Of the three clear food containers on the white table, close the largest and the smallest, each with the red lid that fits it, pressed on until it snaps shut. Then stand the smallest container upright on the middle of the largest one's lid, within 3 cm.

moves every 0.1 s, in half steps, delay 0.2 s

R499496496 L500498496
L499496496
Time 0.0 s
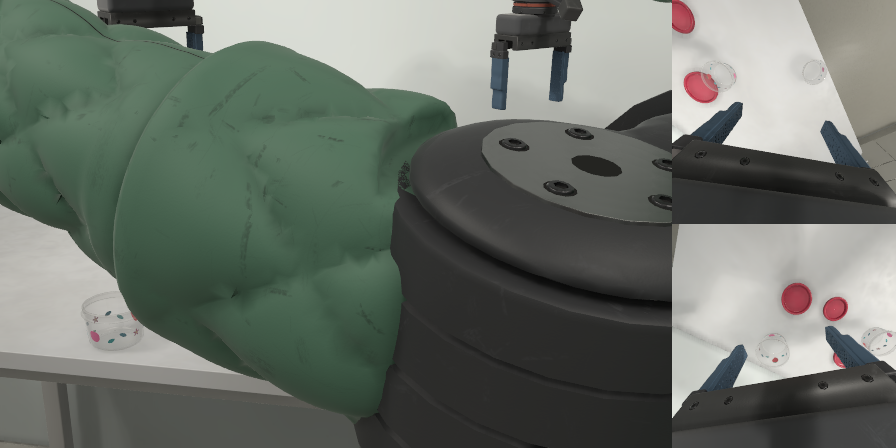C518 R574555555500600500417500444110e687517501 L443544516500600500417500444110e413503393

R501498497 L499492496
R501498497e490498506 L499488498e508500516
Re488492507 L501484497e509496518
Re488488507 L500480496e508490516
Re488490507 L500480496e510490515
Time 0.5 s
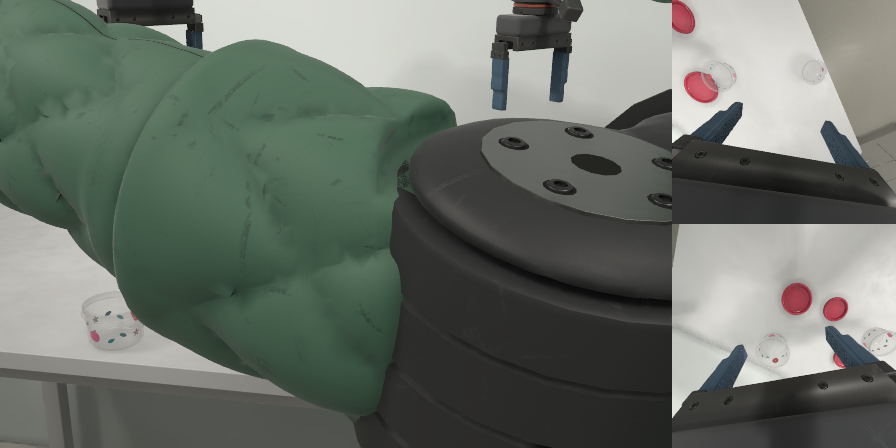C518 R574555555500600500417500444110e687516501 L442542516500600500417500444110e413502393

Re488486507 L499472498e510484515
Re490484506 L499470498e508480516
Re490480506 L499466496e508476516
Re490478506 L500464496e508474516
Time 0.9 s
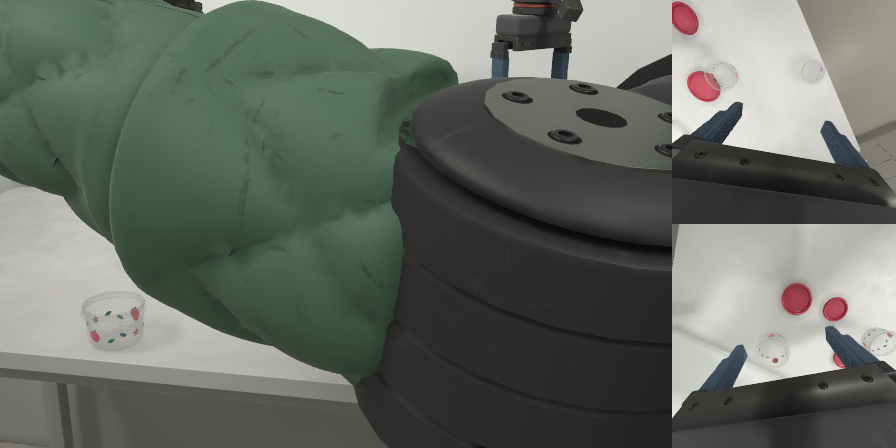C518 R574555555500600500417500444110e688513501 L443538516500600500417500444110e413497393

Re488478507 L500460496e510472515
R499496496e488476507 L501456497e511470517
Re488478507 L499456496e511472517
Re488478507 L499454496e511470517
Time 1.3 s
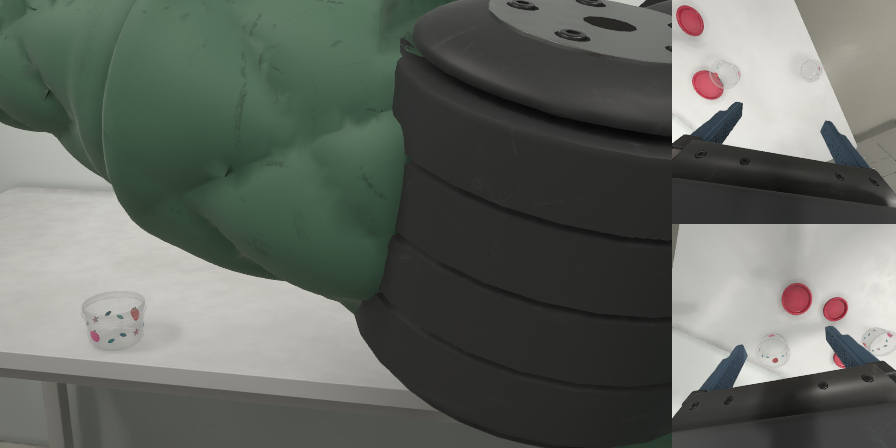C518 R574555555500600500417500444110e688508501 L443530516500600500417500444110e413489392

Re488478507 L499456496e511470517
Re488480507 L501458497e509472518
Re487476510 L500456496e509470518
Re486472508 L500454496e509466518
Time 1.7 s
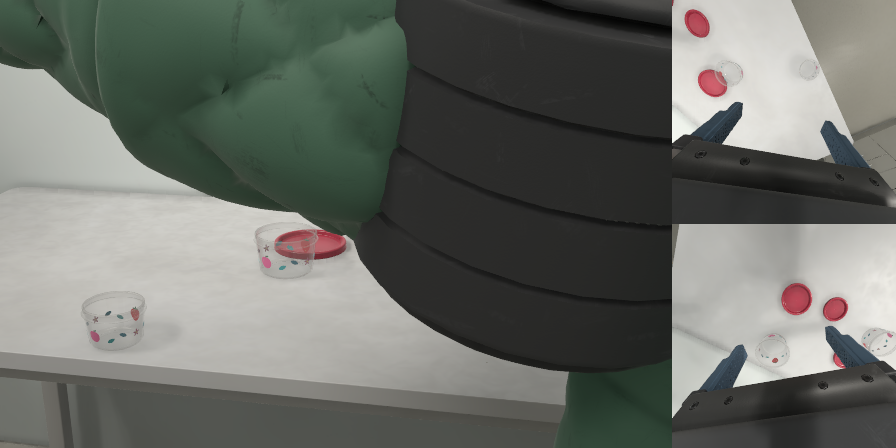C518 R574555555500600500417500444110e689502501 L443521516500600500417500444110e413481393

Re486470508 L499454496e509464518
Re486470508 L499454496e511464517
Re484474508 L499456496e511466517
Re484476508 L500458496e511470517
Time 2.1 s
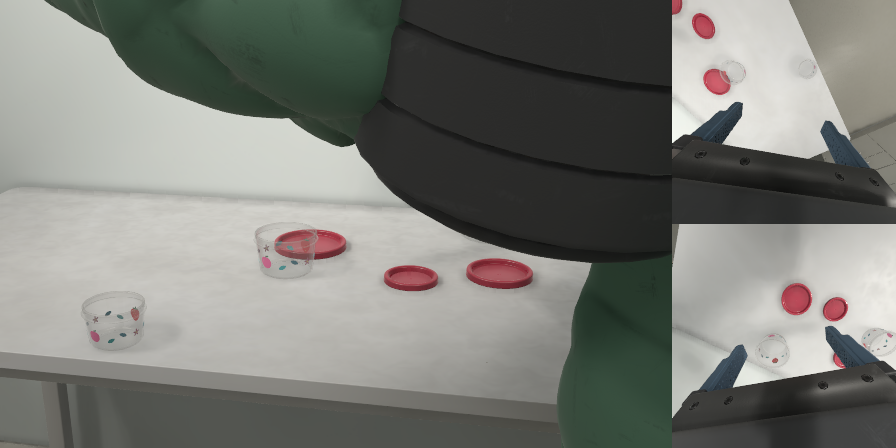C518 R574555555500600500417500444110e689496501 L443512516500600500417500444110e413472392

Re484478508 L501460497e510474520
Re484476508 L499460498e509470518
Re482472509 L499458496e509466518
Re482468509 L500458496e509464518
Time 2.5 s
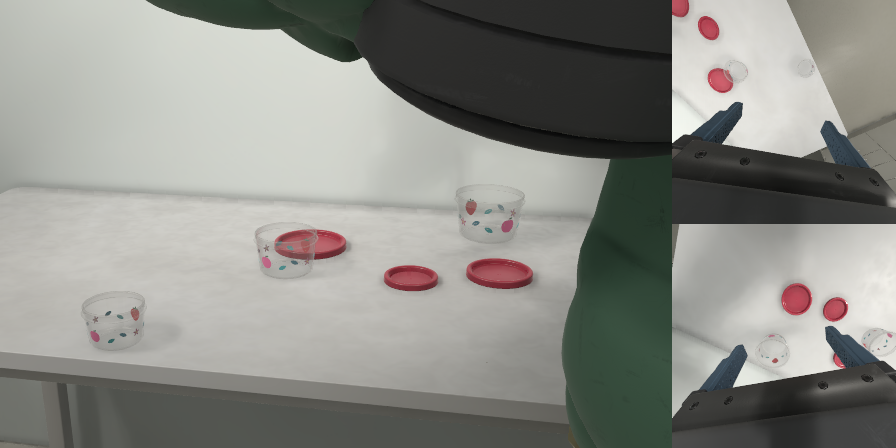C518 R574555555500600500417500444110e689490501 L443504516500600500417500444110e413464392

Re482470509 L500460496e509468518
Re482476509 L499464496e511472517
Re482482509 L499466496e511476517
Re482486509 L499470496e512482519
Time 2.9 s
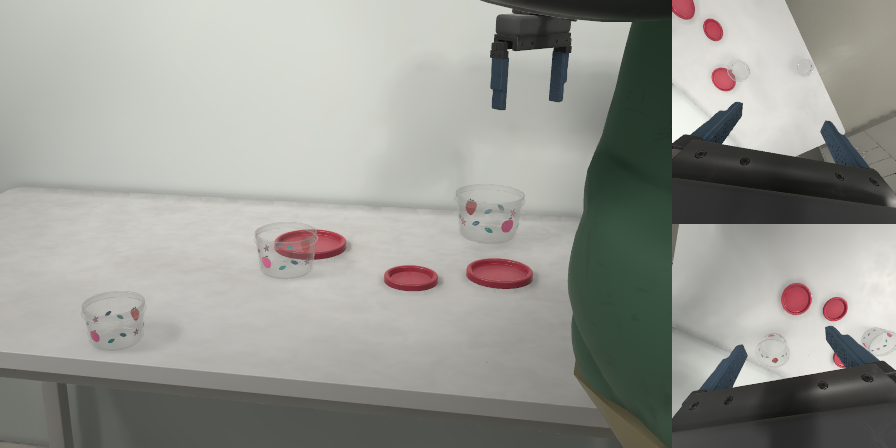C518 R574555555500600500417500444110e688483501 L443496516500600500417500444110e413455392

R499492498e482486509 L501470497e512484519
Re482490509 L500478496e512490519
Re482492509 L500482496e511492517
L499486496
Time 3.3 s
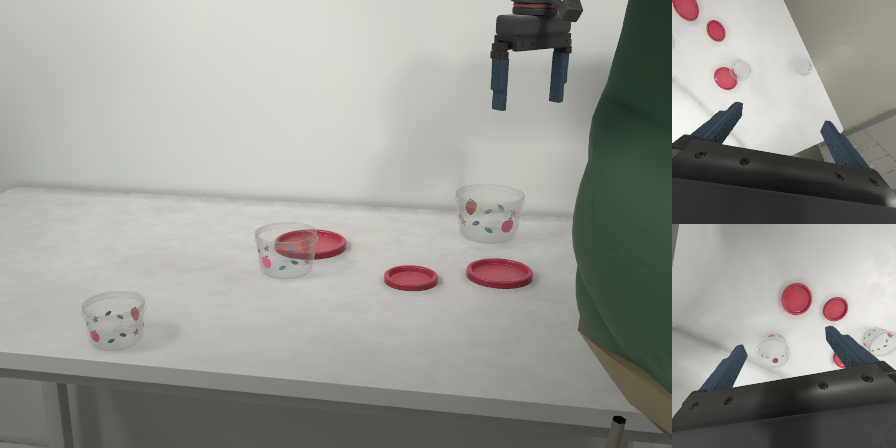C518 R574555555500600500417500444110e688479501 L443491516500600500417500444110e413450392

Re482498509 L499488496e512502519
hold
hold
hold
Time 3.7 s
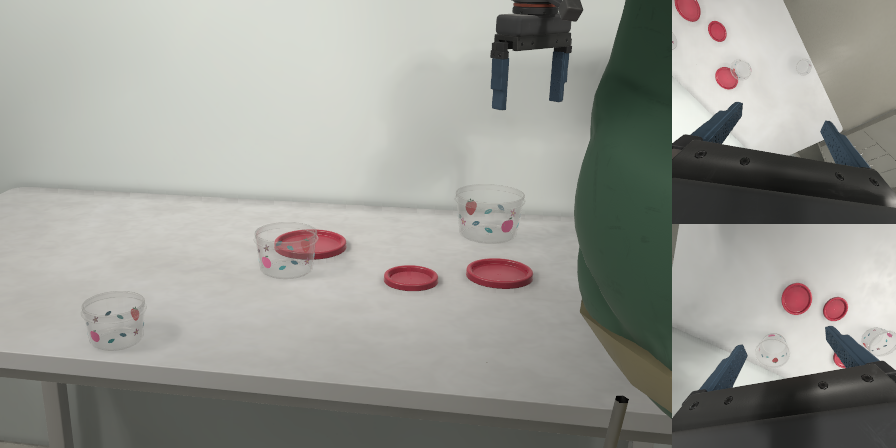C518 R574555555500600500417500444110e688478502 L443489516500600500417500444110e413449392

hold
R482506503500504500460
R461520511500508500460
R439538520500512500460 L499496496
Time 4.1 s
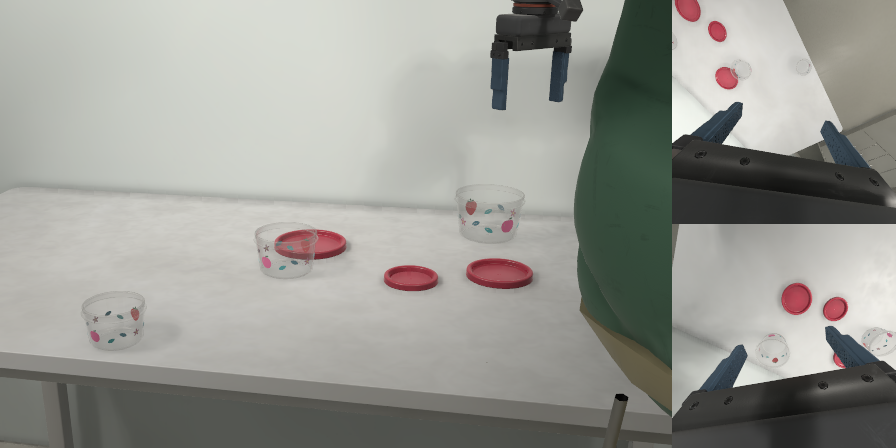C518 R573555555500600500416500445102e686478502 L443489516500600500417500444110e413449392

R425548528502516499460
R417554529502518499462
R415554529502520499500
R413554530501520502500
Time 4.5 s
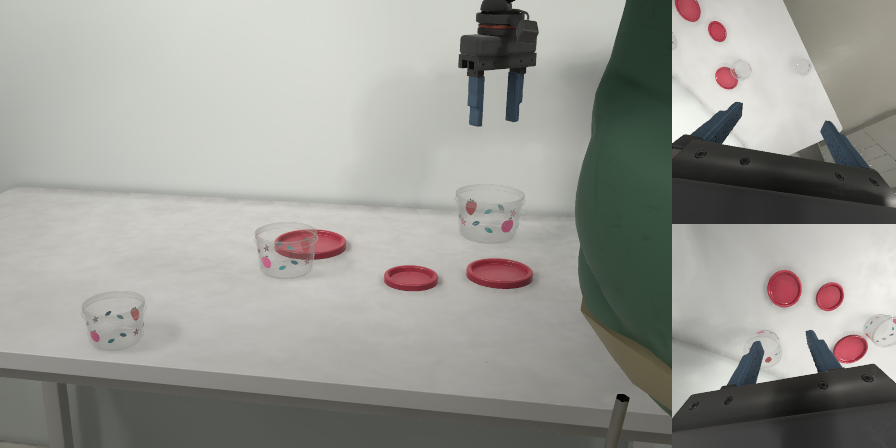C518 R556567562501600499410500456032e671482509 L442489516500600500417500444110e413449392

R415552529501518502500
R417552529503518501500e383536525
R413554530503518501500e377538521 L501496497
R413554530502520499500e373540516
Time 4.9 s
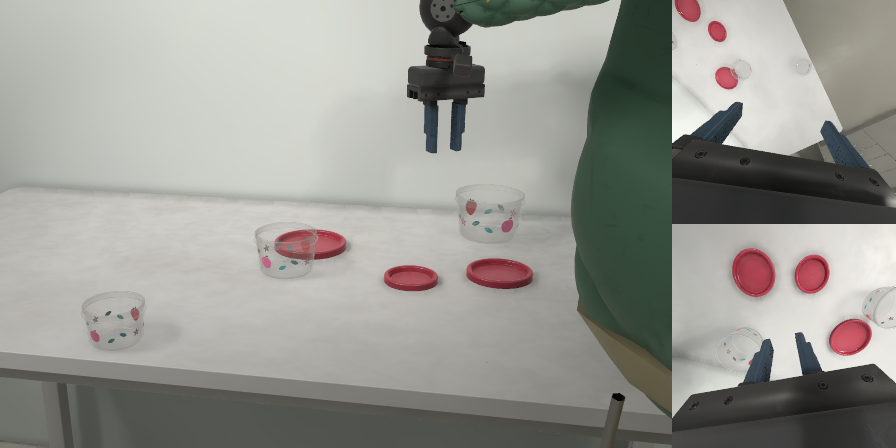C518 R540578568500600499406500467032e651489515 L443489516500600500417500444110e412448392

R415558529500520500500 L500500496
R414552532503518501500
R416552531503518501500
R420550525503518501500
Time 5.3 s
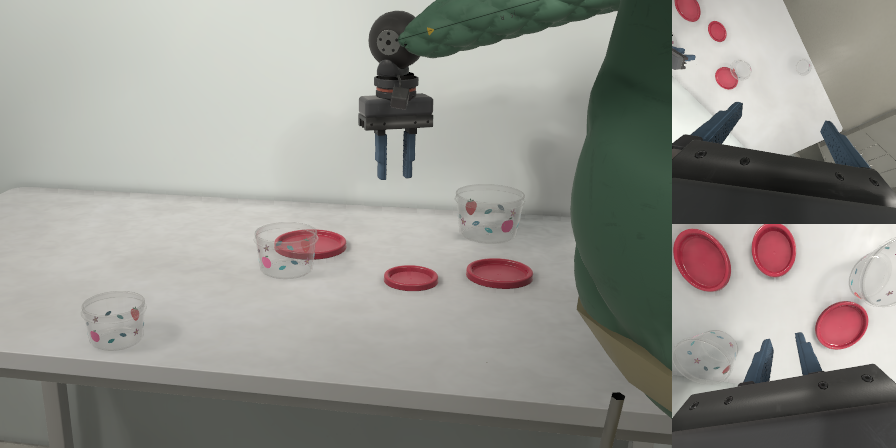C518 R522590575500600499402500481032e629496517 L442489516500600500417500444110e413448392

R433540522503516501500
R451528517502512499500 L500496496
R468516511
R484506504501502502500
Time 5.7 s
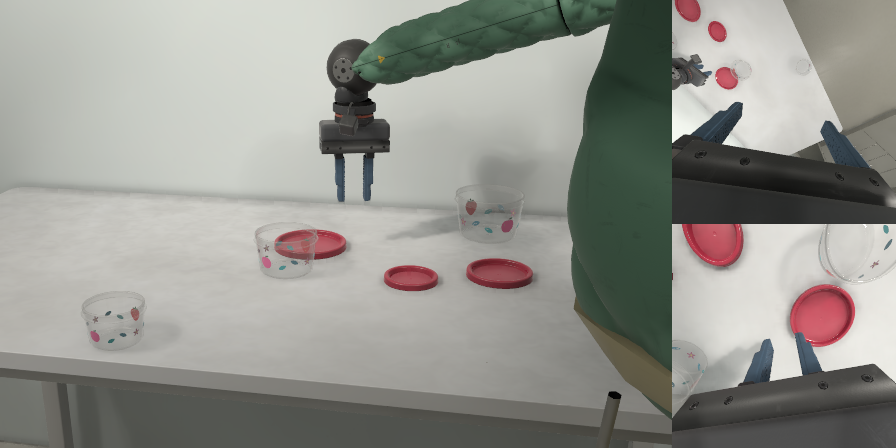C518 R507601581501600500400500492032e610503515 L443489516500600500417500444110e413448392

R496500500501502502500
hold
hold
hold
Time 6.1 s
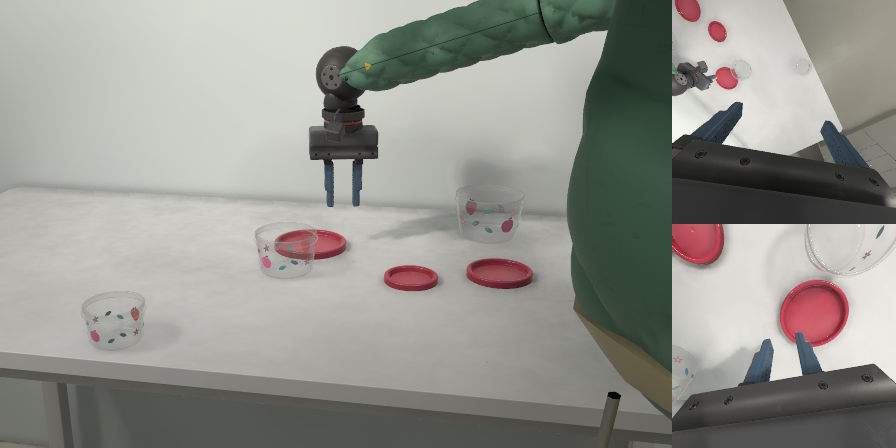C518 R505602582500600500400500494032e607504515 L443489516500600500417500444110e413448392

hold
R500494496
R502492495
hold
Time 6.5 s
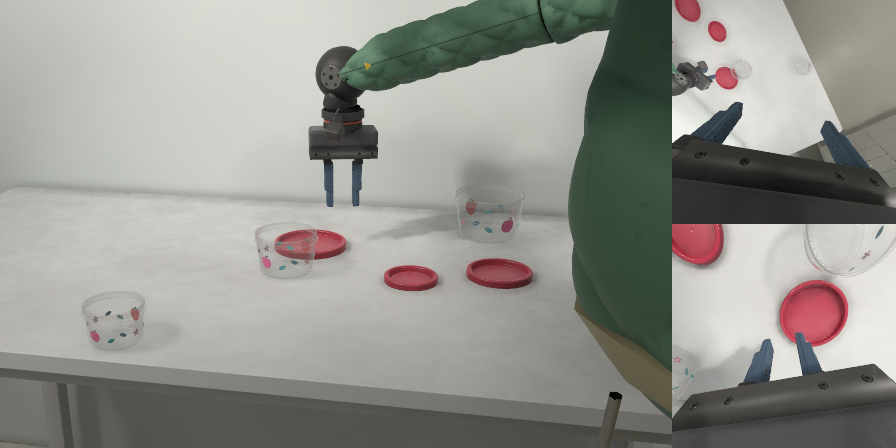C518 R505602581500600500400500494032e607504515 L442489516500600500417500444110e413448392

R500494496
hold
hold
R499520498
R501546497
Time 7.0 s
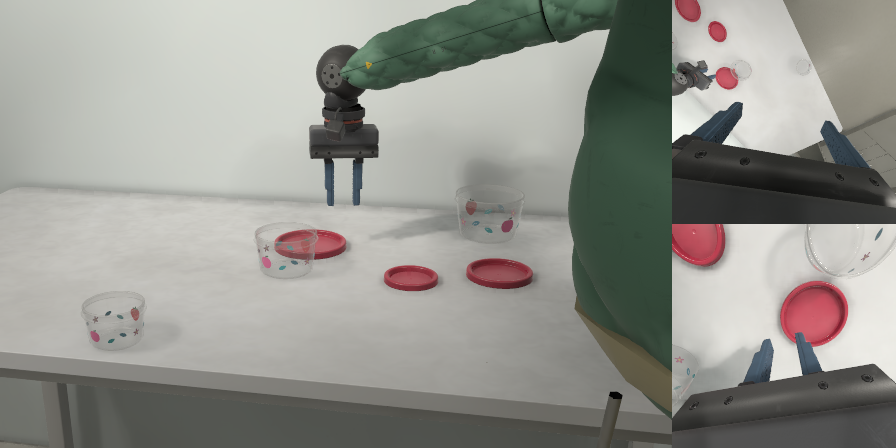C518 R505601581500600500400500494032e607504515 L443489516500600500417500444110e413448392

R500566496
R501564497
R500554496
R500532496
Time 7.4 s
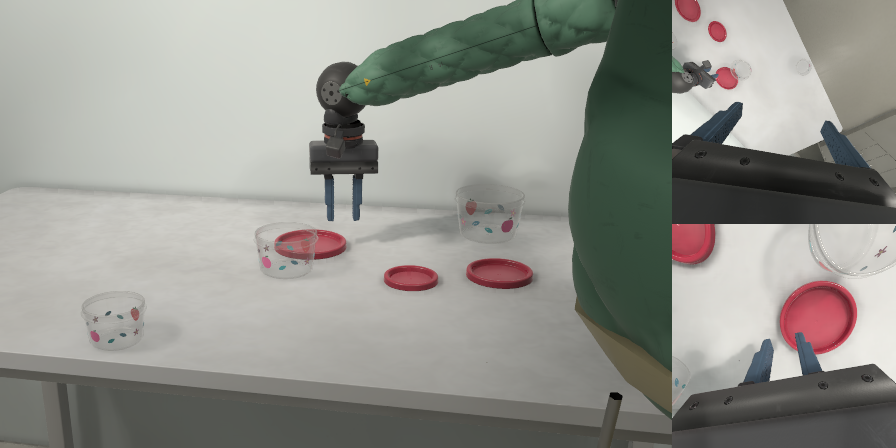C518 R505612581500600499400500494032e603511513 L443489516500600500417500444110e413448392

R500514496
hold
hold
R499494498500500500468
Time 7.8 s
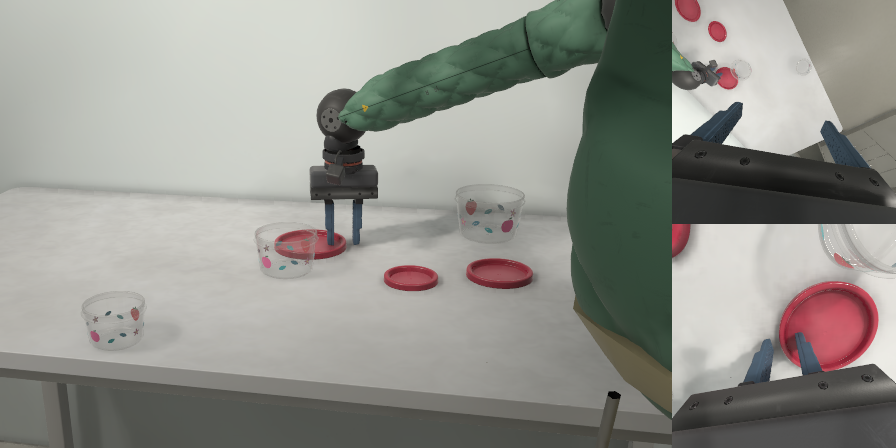C518 R505619581500600500400500494032e602514512 L443489516500600500417500444110e413448392

hold
hold
hold
hold
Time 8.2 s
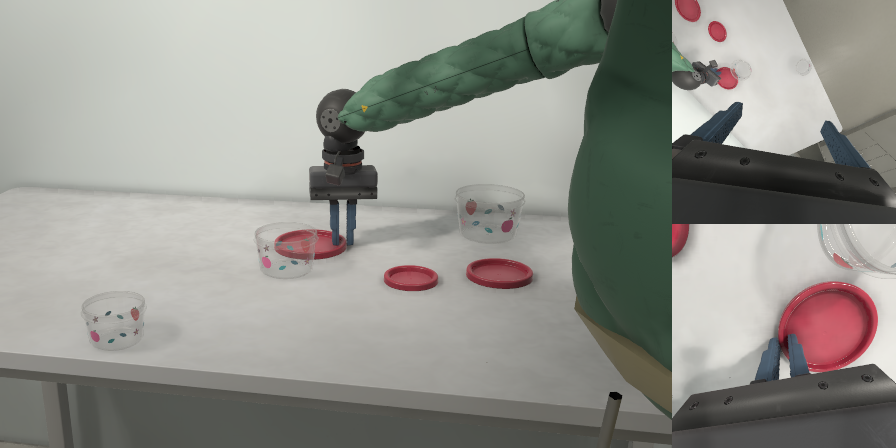C518 R505619581500600499400500494010e601514512 L443489516500600500417500444110e413448392

hold
R501468497
R501436497
R504408499
R510398498
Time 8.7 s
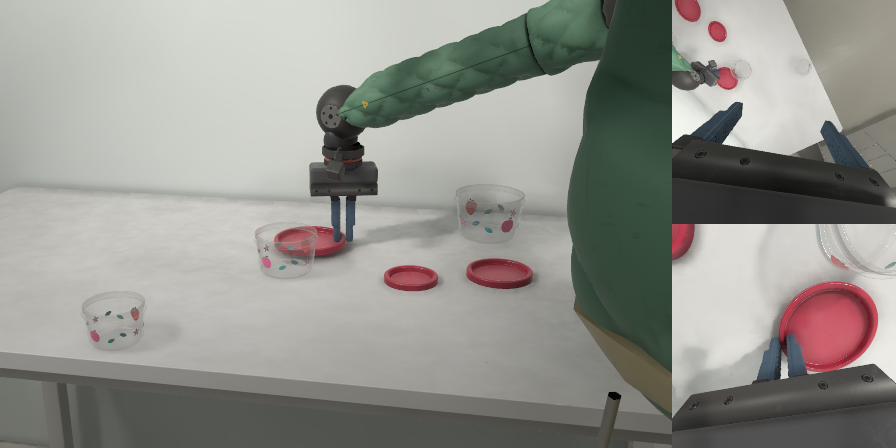C518 R505613581500600500400500494010e604510513 L443489516500600500417500444110e413448392

R528394506
R549408511e530458510
R578436518
R596458524500500500500
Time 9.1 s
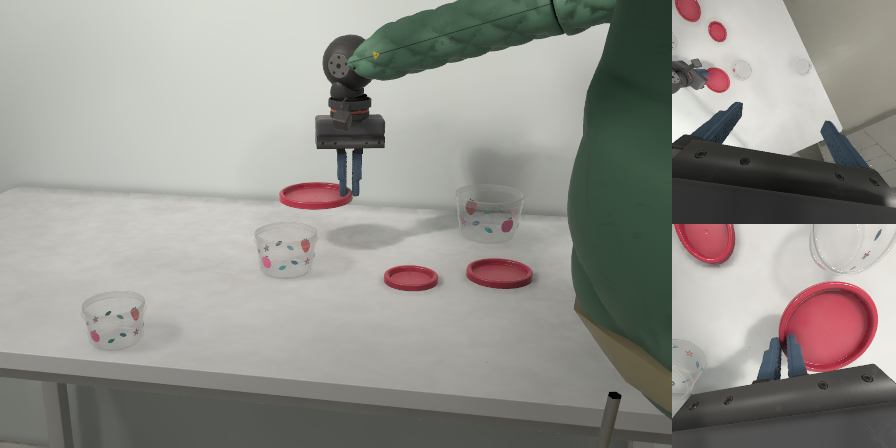C518 R511594582500600500400500494010e614499517 L443489516500600500417500444110e413448392

R605482527
R605490527
R605496527 L499496496
R607494526
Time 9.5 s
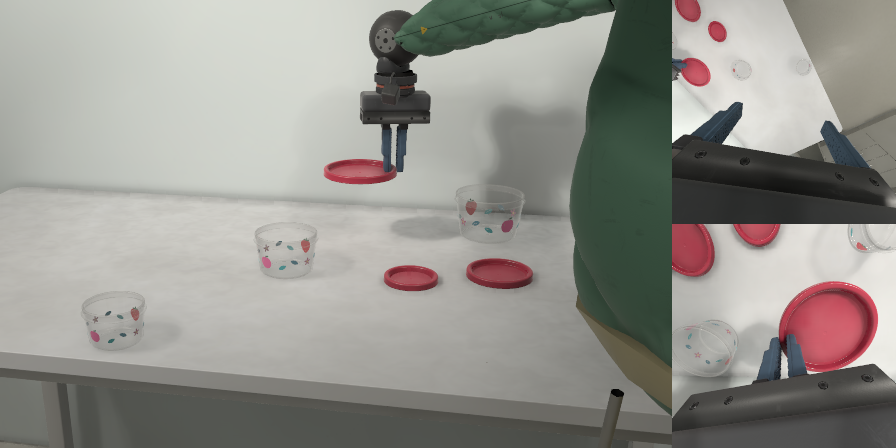C518 R532588588500600500400500494010e632495517 L443489516500600500417500444110e413448392

R602494524
R595494523
R576496517
R552494512
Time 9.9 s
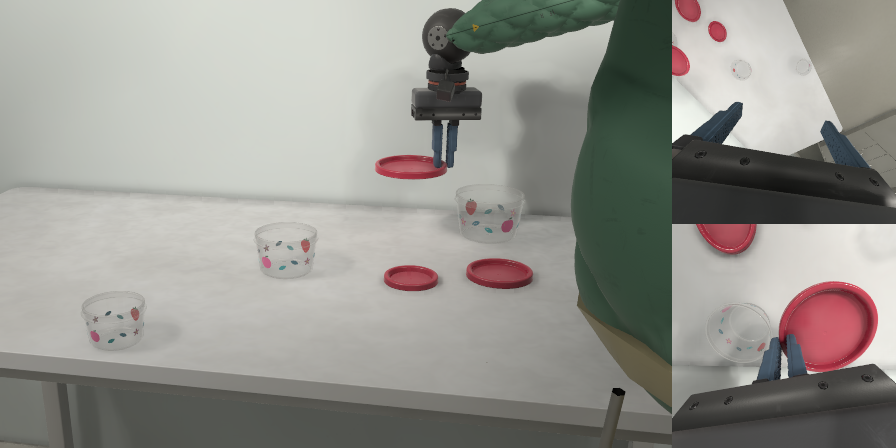C518 R554588594500600500400500494010e648494515 L443488516500600500417500444110e412448392

R526496505
hold
R499496496
hold
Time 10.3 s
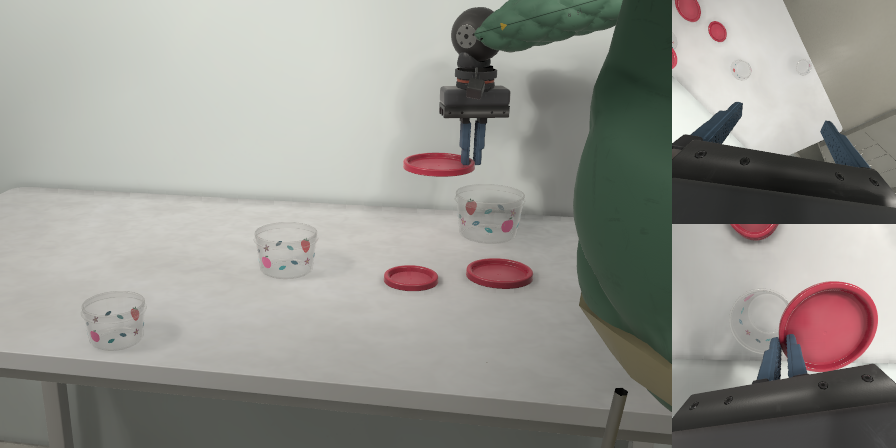C518 R561588596500600500400500494010e652494514 L443489516500600500417500444110e412448392

R505496496
R524500495
R547504494
R571508494e527506492
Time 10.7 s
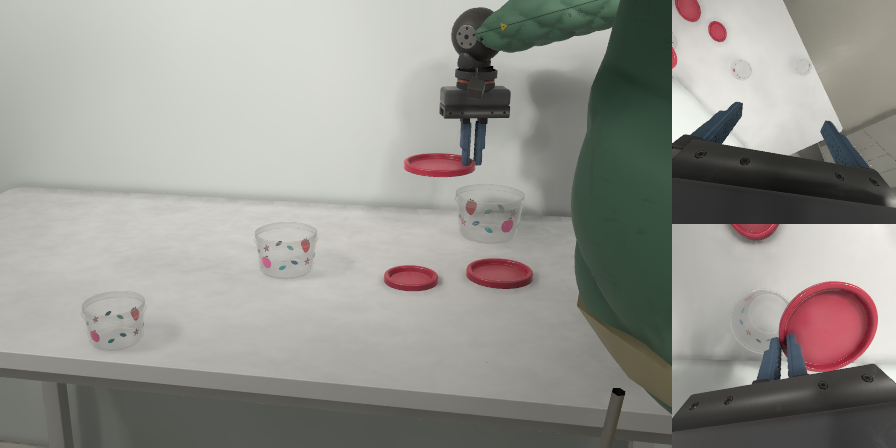C518 R562588596500600500400500494010e654494514 L443489516500600500417500444110e412448392

R581512494e534504489 L501496497
R579518492
R562522493
R536526494
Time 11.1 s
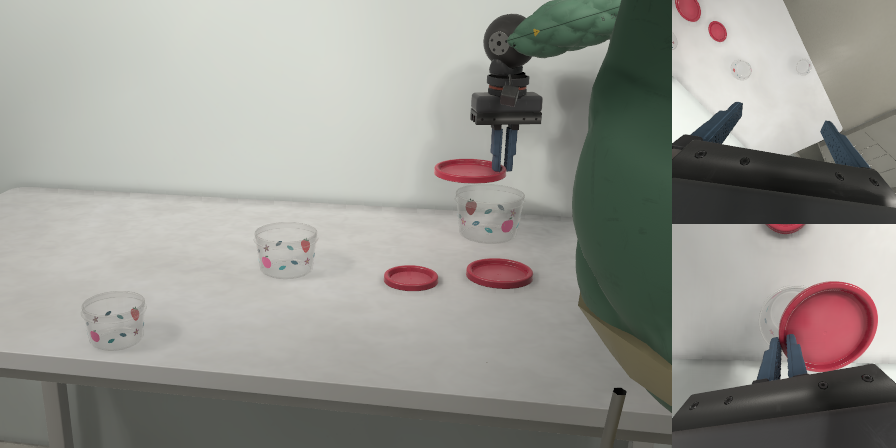C518 R578592595500600500400500494010e665493510 L443488516500600500417500444110e413448392

R518526497 L496500495
R506520498
R501512497
R500508496
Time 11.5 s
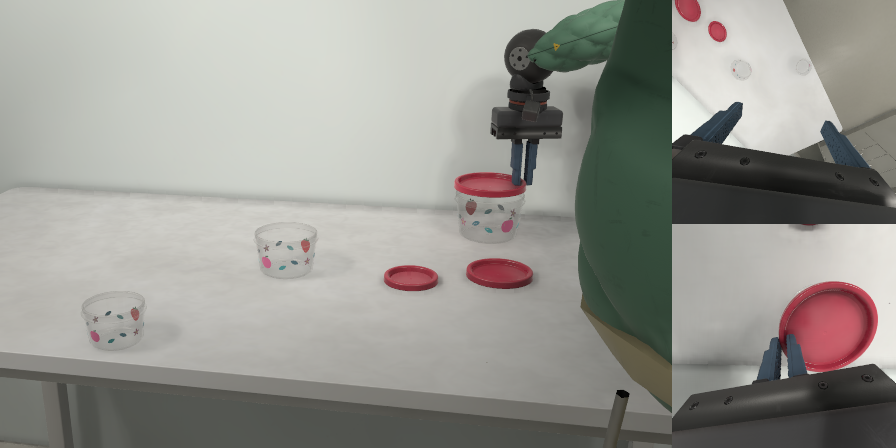C518 R583598595500600500400500494010e667496509 L442489516500600500417500444110e412449392

R500506496
R501502497 L500496496
L501496497
hold
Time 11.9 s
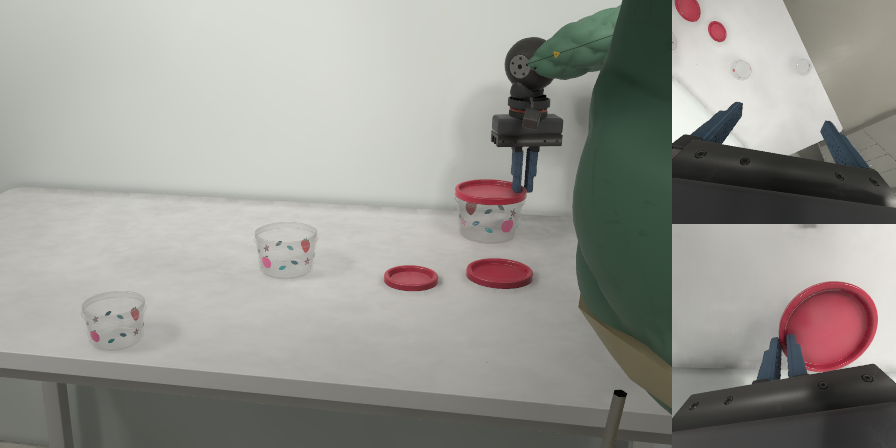C518 R584600595500600500400500494010e667497509 L443489516500600500417500444110e412448392

hold
hold
hold
R499494496
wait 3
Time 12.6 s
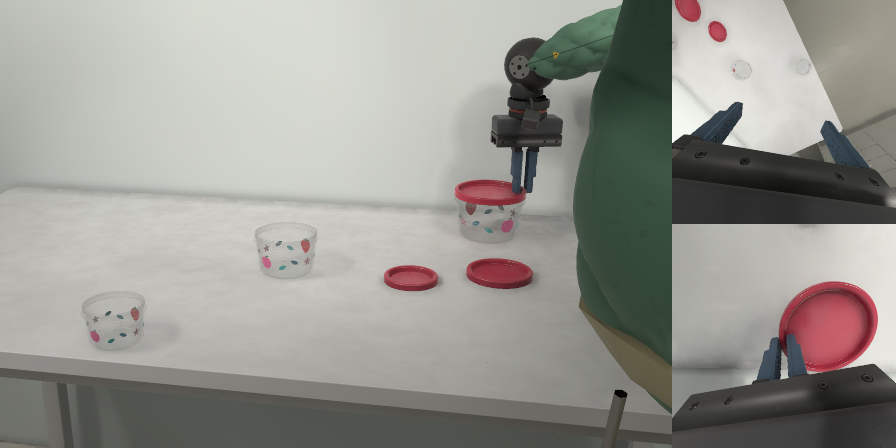C518 R583600595500600500400500494010e667497509 L443489516500600500417500444110e412448392

R499498498
R499502498500500500540
R500502496500500500540
R500498496500500500540
R501494497502500499540
R499494498502500499540
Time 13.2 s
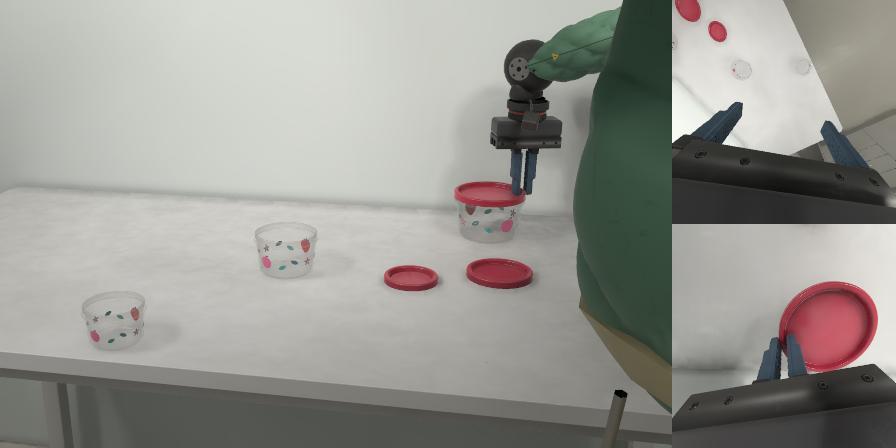C518 R583601595500600500400500494022e666497509 L443489516500600500417500444110e412448392

R499496496500500500540
R499496496500500500540
R501496497500500500523
hold
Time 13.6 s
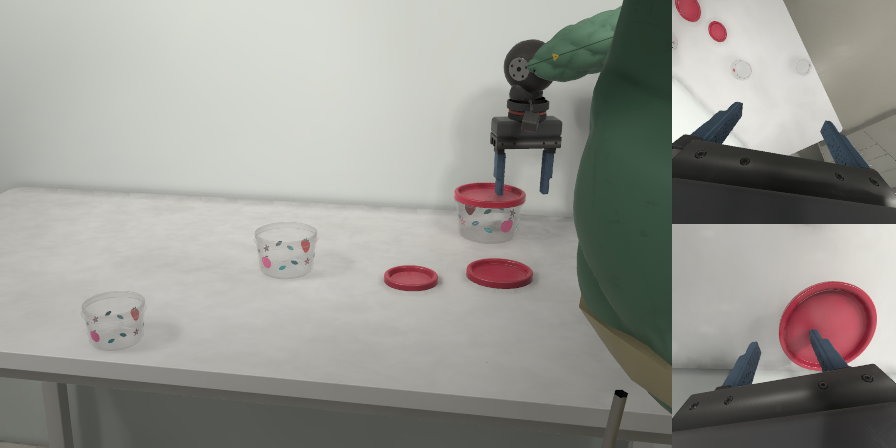C518 R583601595500600500400500494090e666497509 L443488516500600500417500444110e412448392

hold
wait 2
R499498496
R499504498
R499508498
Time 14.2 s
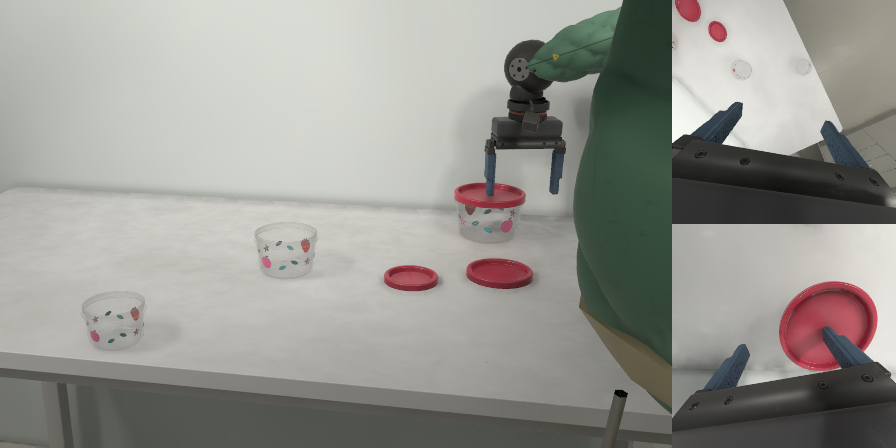C518 R583601595500600500400500494102e666497509 L443489516500600500417500444110e412448392

R499510498
R500514496
R500520496
R500526496
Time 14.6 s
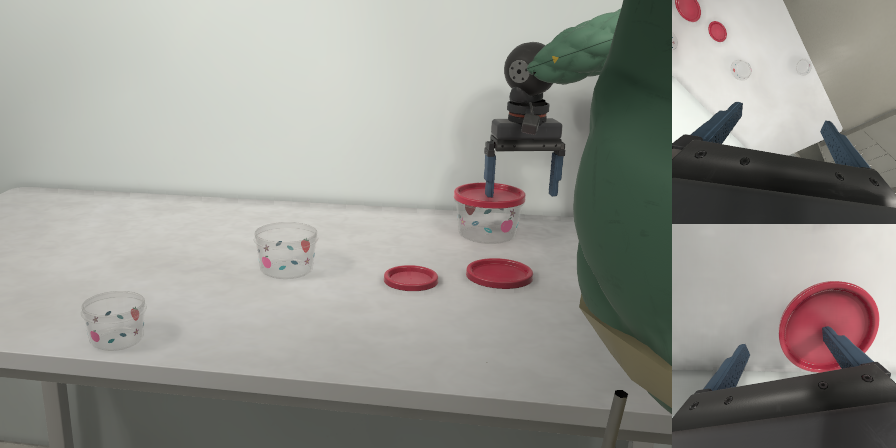C518 R583602595499600500400499494102e666498509 L443488516500600500417500444110e413448392

R500530496
R500532496
R502534495
R502534495
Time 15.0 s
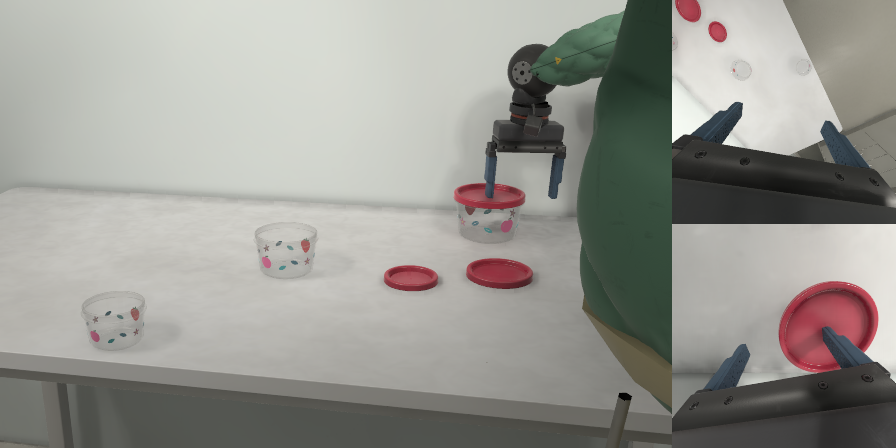C518 R583603595496600500400496493102e666499509 L443488515500600500417500444110e413449393

R502534495
hold
hold
R502506495
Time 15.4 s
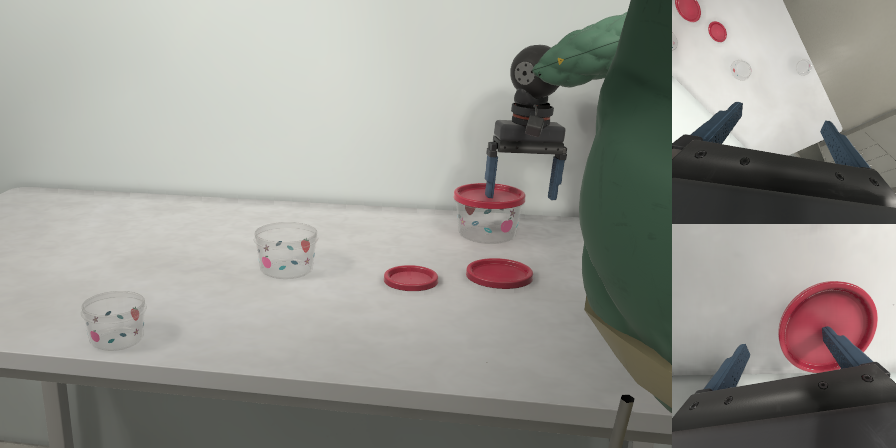C518 R583603595494600500400494493102e666500509 L443488515500600500417500444110e413449393

R499478492
R485446478
R467424459
R450440438 L500490485
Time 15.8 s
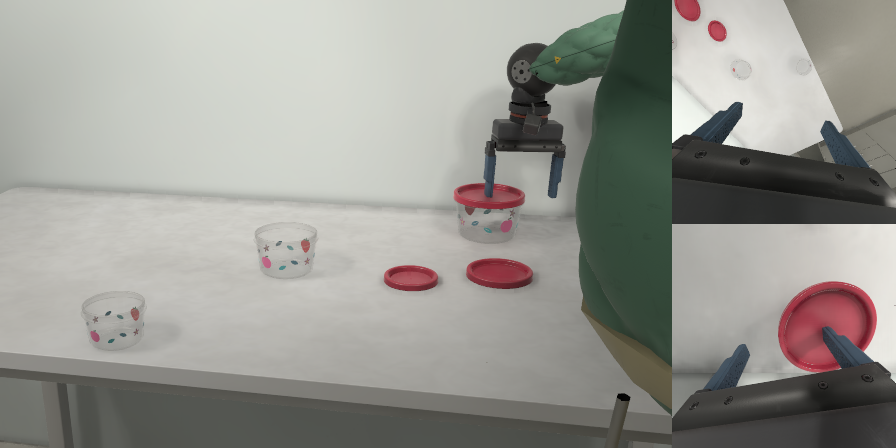C518 R581600594498600499400498493102e667497509 L442490517500600499417499444110e413449393

R436478424
R426506422e454510514
R423516425
R424518427 L499502503
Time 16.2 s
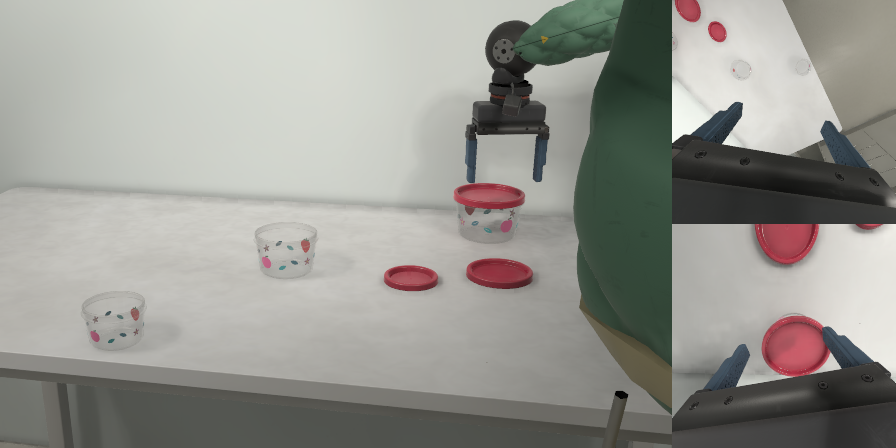C518 R569593580500600500400500494102e667494510 L443488515500600500417500444110e412448392

R427520424
R425514420
R427512419
R424512418e439518514
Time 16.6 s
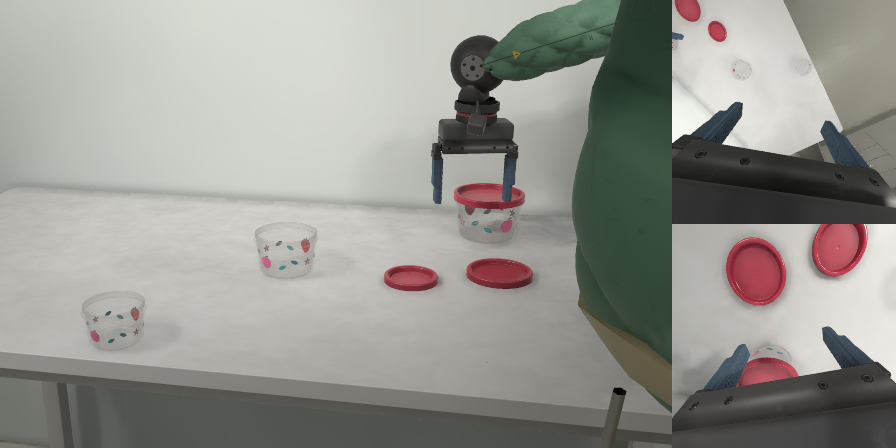C518 R553597565500600500400500494102e661496511 L442489516500600499417500444110e412448392

R426516422 L500496496
R431514428
R440514436
R452508450
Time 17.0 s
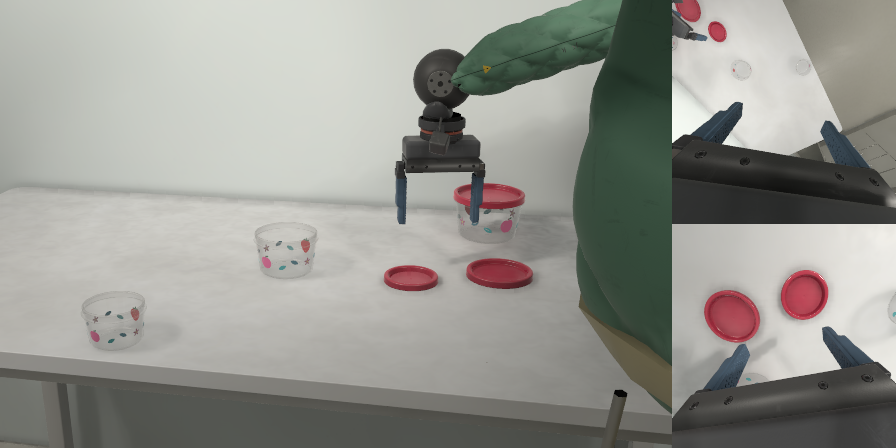C518 R538601549500600500400500494102e651499513 L442488515500600500417500444110e413448392

R469504465
R484500481
hold
hold
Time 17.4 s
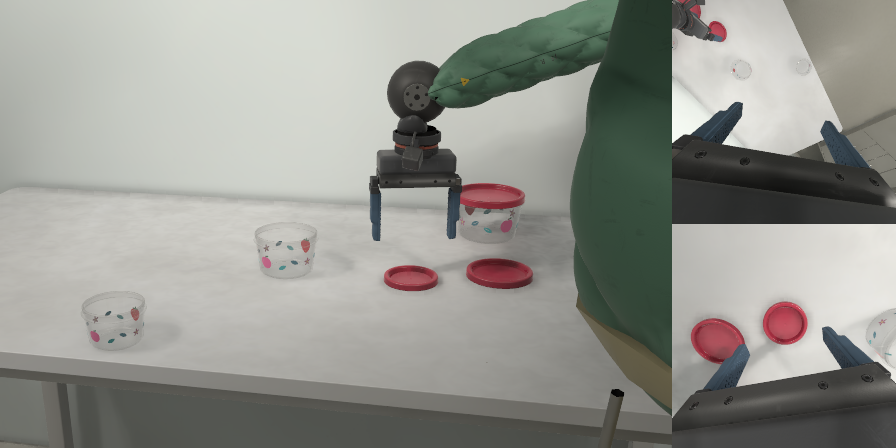C518 R531603542500600500400500493102e646501514 L443488516500600500417500444110e413448392

hold
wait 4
R502498499
hold
hold
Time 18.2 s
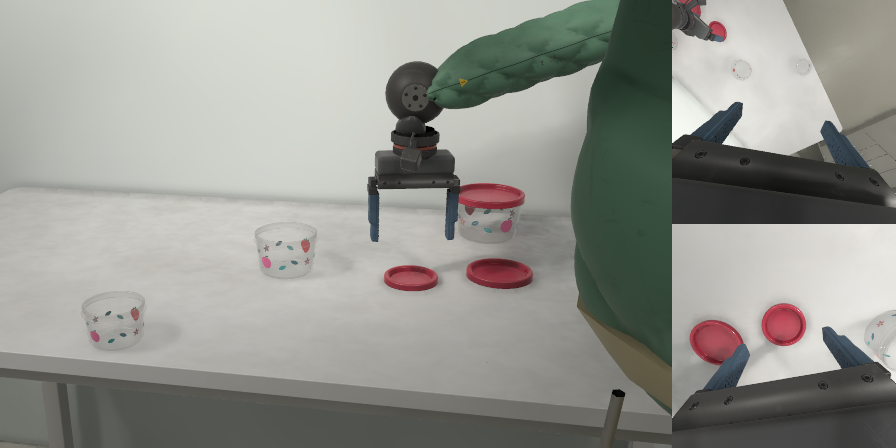C518 R531603542500600500400500493102e646501514 L443488516500600500417500444110e413448392

R499496496
R499510496
R499532498
R501552497
